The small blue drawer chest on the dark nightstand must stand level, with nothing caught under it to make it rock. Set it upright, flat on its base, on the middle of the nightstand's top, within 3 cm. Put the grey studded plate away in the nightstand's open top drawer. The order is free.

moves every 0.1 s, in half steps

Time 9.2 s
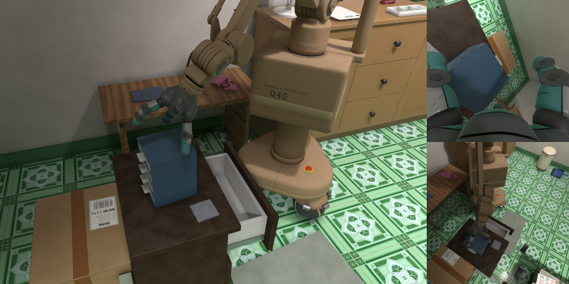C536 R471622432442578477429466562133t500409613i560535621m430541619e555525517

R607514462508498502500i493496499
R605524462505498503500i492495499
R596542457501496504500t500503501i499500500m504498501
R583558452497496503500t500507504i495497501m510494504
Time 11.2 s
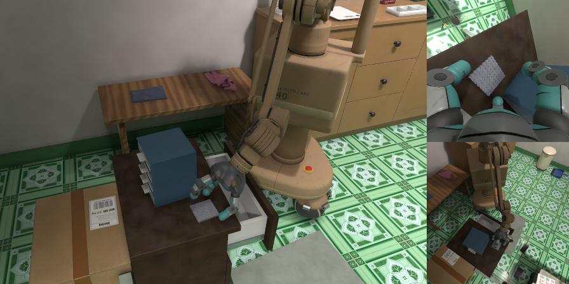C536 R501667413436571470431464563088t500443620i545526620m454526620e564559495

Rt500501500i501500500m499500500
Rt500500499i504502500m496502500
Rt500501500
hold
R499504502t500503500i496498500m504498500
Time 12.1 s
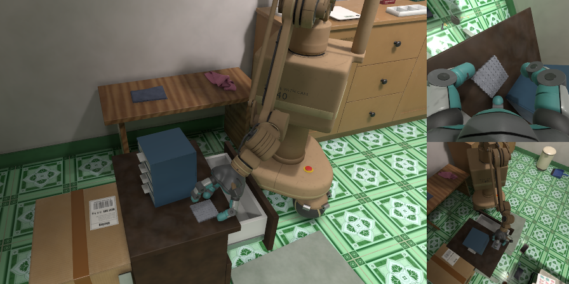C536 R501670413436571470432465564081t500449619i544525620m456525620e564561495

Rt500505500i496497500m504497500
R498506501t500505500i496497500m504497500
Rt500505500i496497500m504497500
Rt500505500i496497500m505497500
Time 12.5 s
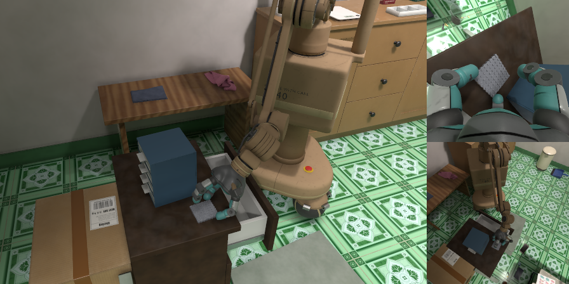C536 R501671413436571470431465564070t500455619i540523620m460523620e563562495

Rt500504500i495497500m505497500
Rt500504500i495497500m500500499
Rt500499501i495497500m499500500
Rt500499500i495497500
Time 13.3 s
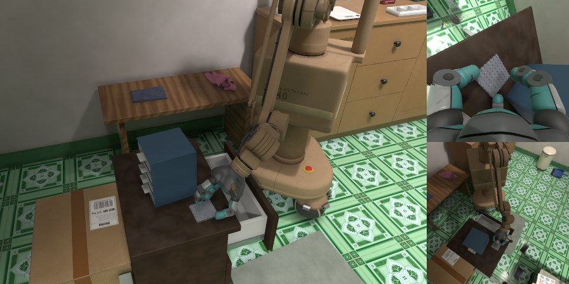C536 R501671413436571471432465564061t500456619i529517620m460523620e563562495

Ri495497500
Ri495497500
Ri495497500
Ri495497500
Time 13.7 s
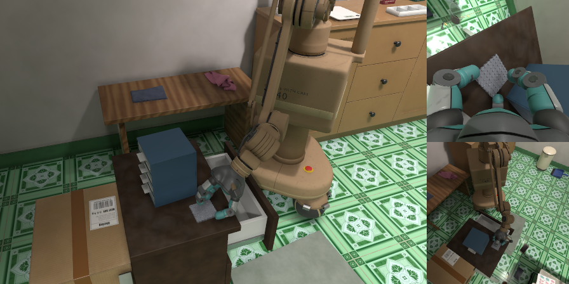C536 R501671413436571471432465564058t500456619i524514620m460523620e563562495

Ri495497500
Ri495497500
Ri493496502
Ri493496502
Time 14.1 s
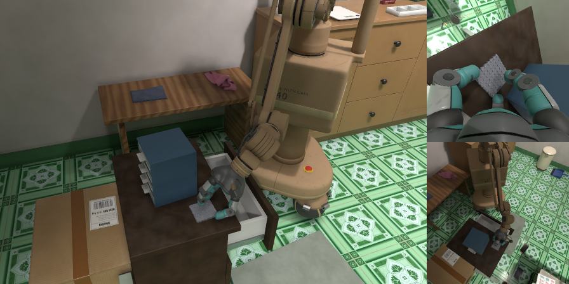C536 R501671413436571471432465564054t500456619i519511622m460523620e563562495

Ri493496500
Ri493496498
hold
hold
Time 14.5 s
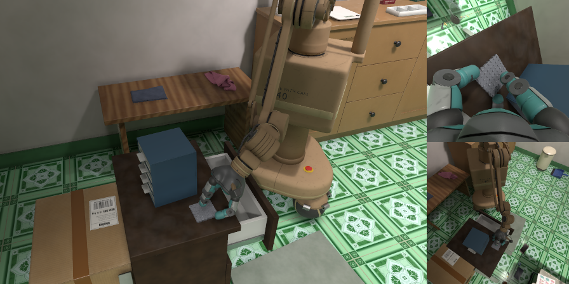C536 R501671413436571471432465564049t500456619i513508622m460523620e563562495

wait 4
Rt500501500i501500500m503498499
Rt500504499i497498498m506496498
Rt500506499i493496496m510494498
Rt500506499m509495498
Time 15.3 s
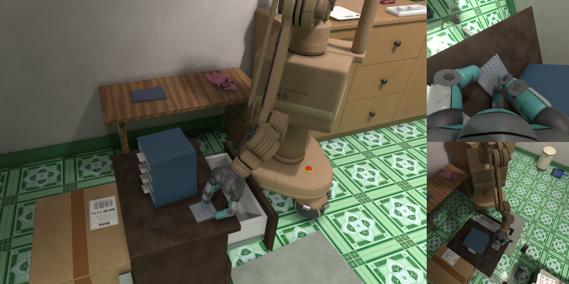C536 R501671413436571471432465564043t500458619i509505619m463521619e563562495

Rt500506499m508495498
hold
hold
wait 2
R500494500
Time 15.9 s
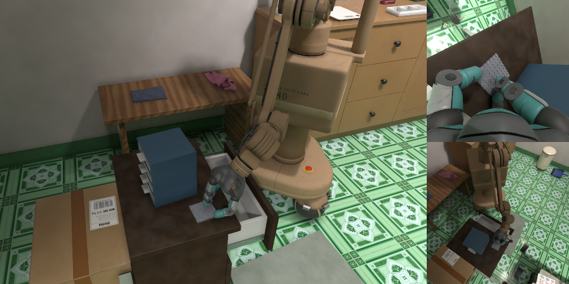C536 R501671413436571470432465564038t500460619i505503617m463521619e563562495

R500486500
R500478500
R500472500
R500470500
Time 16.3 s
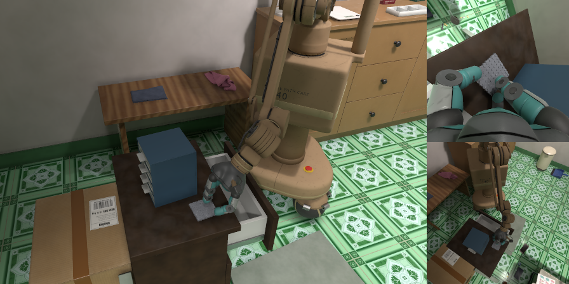C536 R501667413436571471432464564038t500460619i505503617m464521619e564558495

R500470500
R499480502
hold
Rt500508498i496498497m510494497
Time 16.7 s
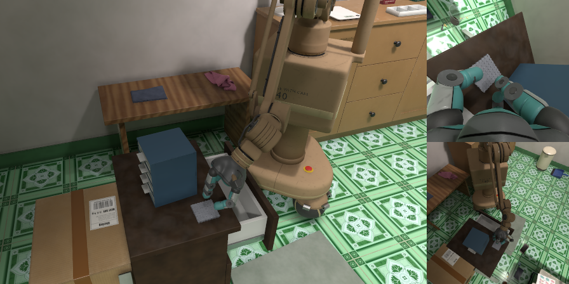C536 R501663413436571471432464564032t500462618i505503617m468518618e564555496

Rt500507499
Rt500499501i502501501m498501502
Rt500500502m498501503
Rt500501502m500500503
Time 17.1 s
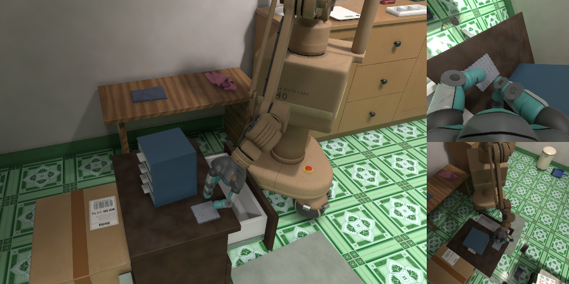C536 R501663413436571471432464564027t500466618i504502616m471517618e564555496

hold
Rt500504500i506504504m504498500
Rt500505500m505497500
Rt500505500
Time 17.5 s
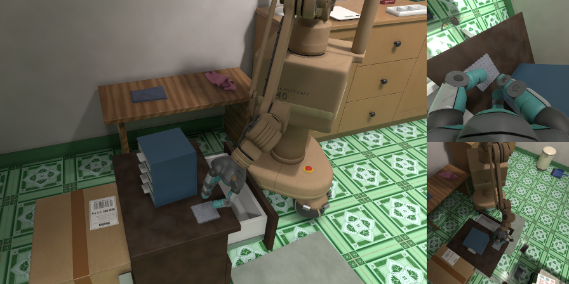C536 R501663413436571471432464564026t500470619i509505619m474515620e564555496

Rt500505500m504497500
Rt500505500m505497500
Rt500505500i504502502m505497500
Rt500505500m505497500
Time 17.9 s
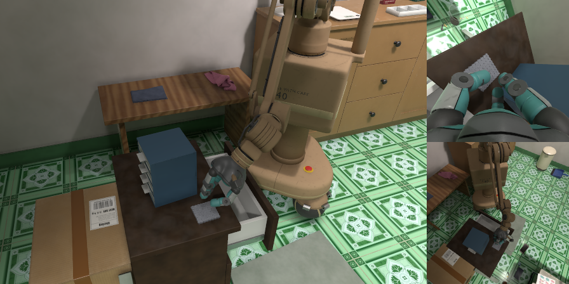C536 R501663413436571471432464564021t500475620i511506621m478513620e564555496

Rt500505500m506496503
Rt500505500i502501501m506496502
Rt500499500i502501501
R503498497500502500500t500495500i509505498m496502496
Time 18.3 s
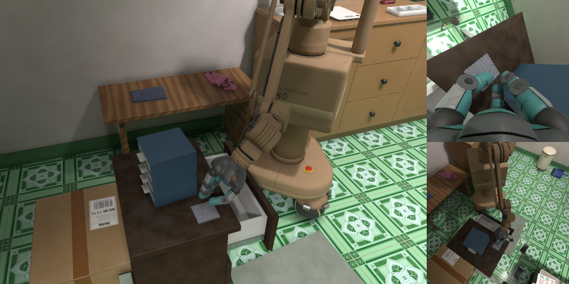C536 R501663413436571471432464564017t500480620i514508622m482510624e564555496

R504498493498506499500t500491500i511507498m490506498
R506504491498508499500t500489500i513508497m486508499
R506510491500508500500t500488500i514508499m486508499
R503518495t500488500i513508500m488507499
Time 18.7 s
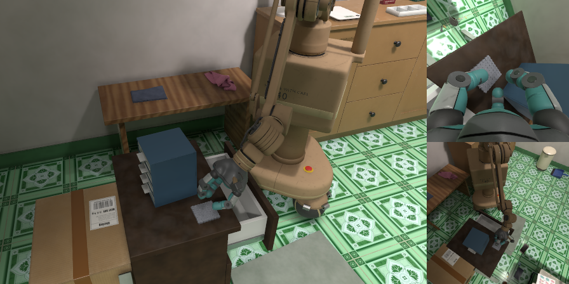C536 R502664412435571473435465567039t500469620i525514620m474515621e565557495

R499524498500502500500t500488500i513507500m488507499
R498518499t500488500i512507500m488507500
Rt500488500i512507500m488507500
Rt500488500i512507500m489507500
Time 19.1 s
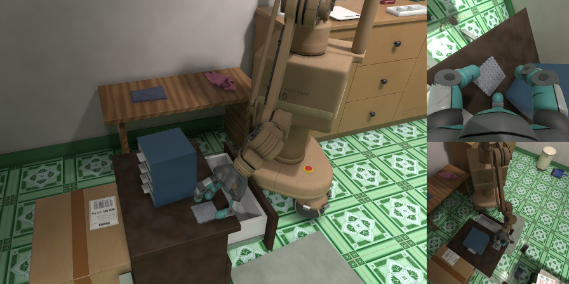C536 R502667411434571474435465568068t500455620i538522620m462522620e565561494

R499498502t500488500i511506500m489506500
hold
hold
hold
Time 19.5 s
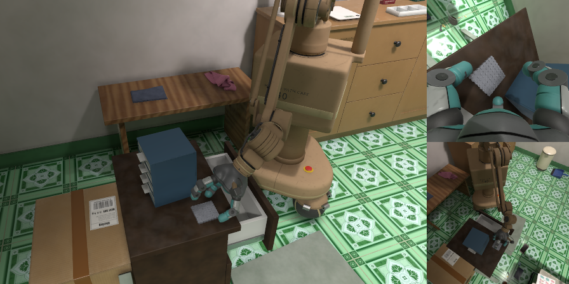C536 R502667411434571474435465568091t500444620i548528620m452528620e565560494

hold
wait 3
R500508500t500502500i498499500m502499500
R500518500t500505500i496498500m504498500
R500520500
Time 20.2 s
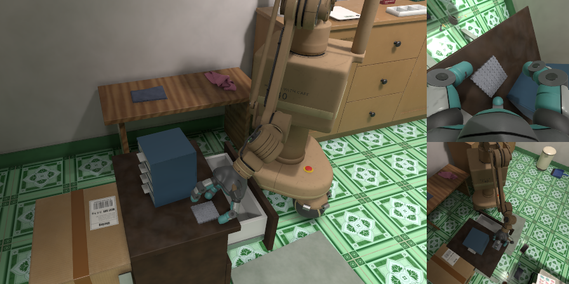C536 R502670411434571474435465568087t500446620i547527620m453527620e565562494

R500514500t500505500i496498500m504498500
Rt500505500i496498500m504498500
Rt500505500i496497500m504497500
Rt500505500i496497500m504497500
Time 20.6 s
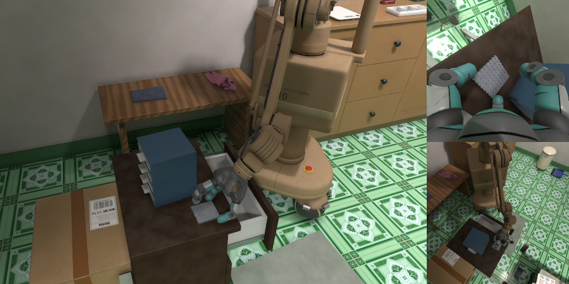C536 R502670411435571474435465568077t500452620i543525620m457525620e565563494

R498506501t500505500i495497500m505497500
Rt500505500i495497500m505497500
Rt500505500i495497500m505497500
Rt500505500i495497500m501500500
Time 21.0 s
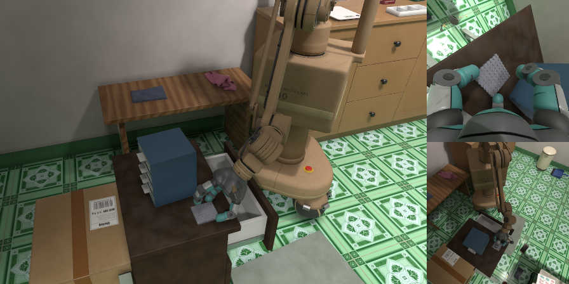C536 R502671411435571473435465568067t500456620i538522620m461522620e565563494

Rt500500501i495497500
Rt500499500i495497500
Ri495497500
Ri495497500
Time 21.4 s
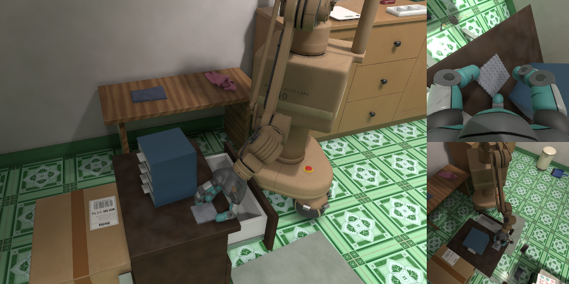C536 R502671411435571474435465568063t500456620i532519620m461523620e565563494

Ri495497500
Ri495497500
Ri495497500
Ri495497500
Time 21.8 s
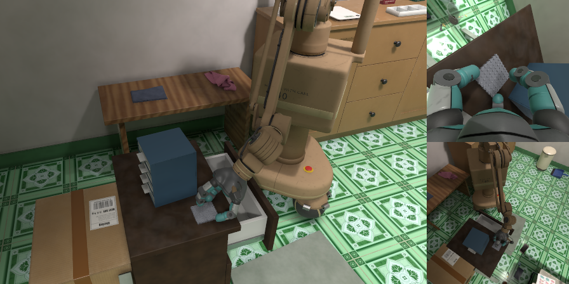C536 R502671411435571474435465568059t500456619i527516620m461523620e565564494

Ri495497499
Ri494497499
Ri495497500
Ri495497500
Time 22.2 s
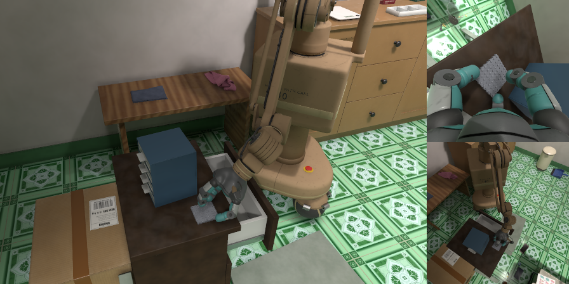C536 R502671411434571474435465568055t500456619i522513620m461523620e565564494

Ri495497500
Ri494496503
Ri494496502
Ri493496500
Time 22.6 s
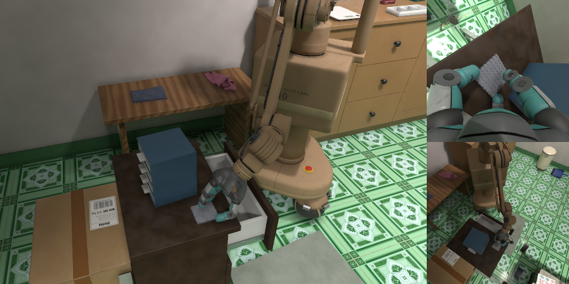C536 R502671411434571474435465568052t500456619i517510623m461523620e565564494

hold
Ri495497498
hold
hold
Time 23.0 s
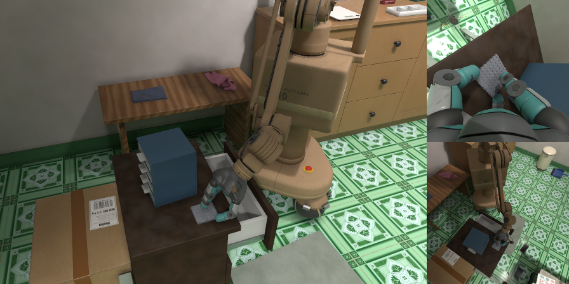C536 R502671411434571474435465568048t500456619i512507621m461523620e565564494

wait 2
Rt500501500i502501501
Rt500503499i499499499m504497499
Rt500506499i495497497m508495498
Rt500507498i492496495m510494497
hold
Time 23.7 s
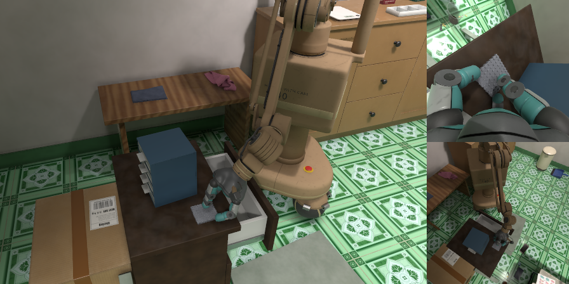C536 R502671411434571474435465568042t500458619i507504619m462522619e565564494

Rt500508498i495497497m511494497
Rt500508499m511494497
R501494498
R500486500
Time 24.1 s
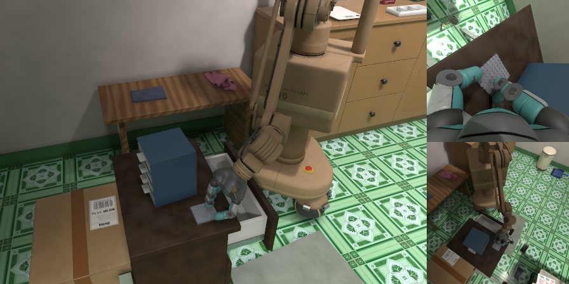C536 R502670411435571474435465568035t500461619i502501615m463521620e565563494

R500478500
R500472500
R500470500
R500472500
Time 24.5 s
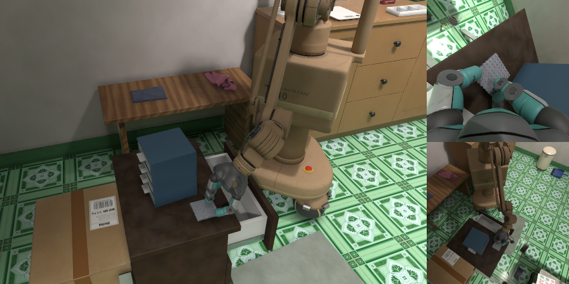C536 R502665411434571474435465568035t500460620i503501615m464521620e565559495

R499480502
hold
hold
hold
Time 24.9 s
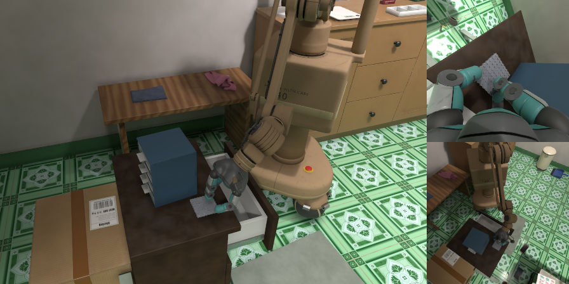C536 R502663411434571474435465568035t500460620i503501615m464521620e565557495

R508484510502500494500
R518472526503500488500
R533482548506502477500
R544504568511502468500
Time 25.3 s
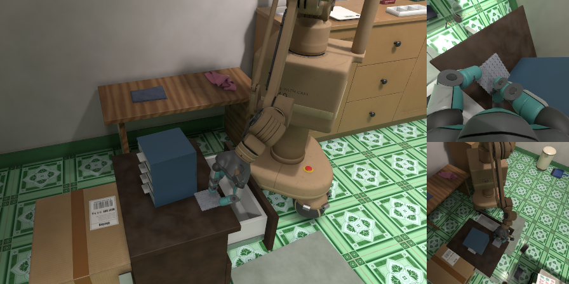C536 R505660416441577476433469567035t500460620i503501615m464521620e565549497

R548510585512502464500
R546506599514502462500
R538504607516502463500
R528506611516502463500
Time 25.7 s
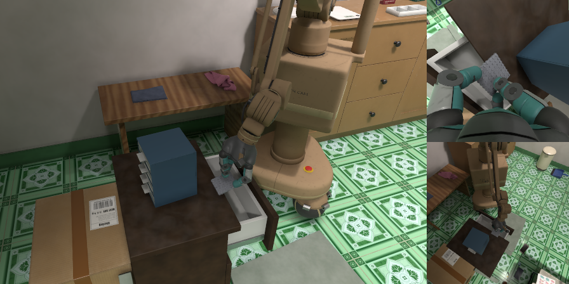C536 R514662435461591484427480565035t500460620i503501615m464521620e563538503

R524518610516504463500
R526532602516504463500
R522550580515502467500
R515558560510500472500
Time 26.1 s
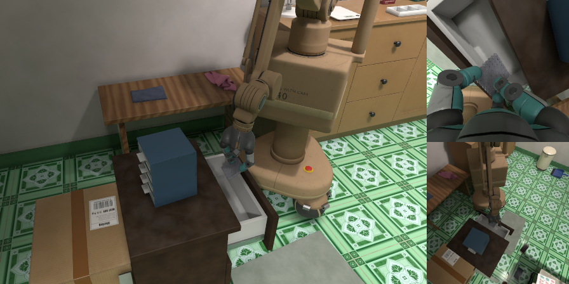C536 R520668455484599494425492565035t500460620i503501615m464521620e557536507

R507556535507500481500
R500542516
R497524503
R499508502
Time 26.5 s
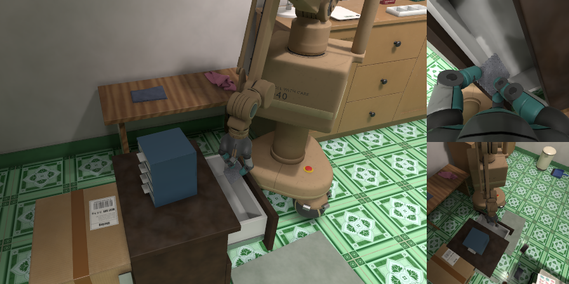C536 R520677460492600497424496565035t500460620i503501615m464521620e553543506

hold
hold
R496516499
R492534498
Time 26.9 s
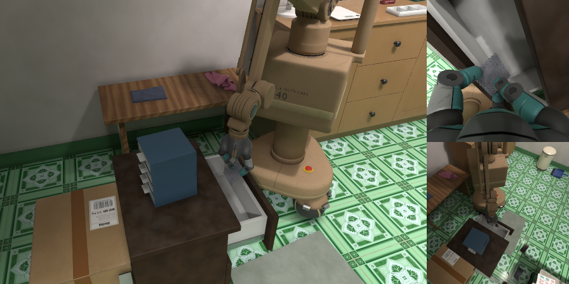C536 R520677460492600497424496565035t500460620i503501615m464521620e553544506

R488548497
R488552497
R489556495
R491554495
